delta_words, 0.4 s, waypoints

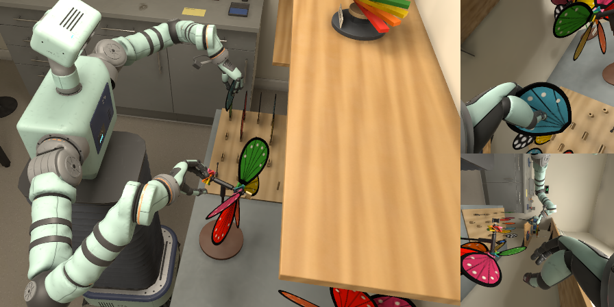R -39 713 529, 71 67 19, -4 -23 97, 26, tips 13 20 104, 20 59 106, 5 58 105. L 36 833 1009, 3 100 0, -92 2 40, 0, tips 14 -34 103, 21 -43 106, 5 -43 105. Base. Camera 1994, 3 75 66, 100 -3 0

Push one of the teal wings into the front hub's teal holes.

R near 1 tipaway 0 open 1t500500500i500500500m500500500 L left 25 up 48 near 140 cw 15 tipright 1t508456460i489529480m497525481 B500500500
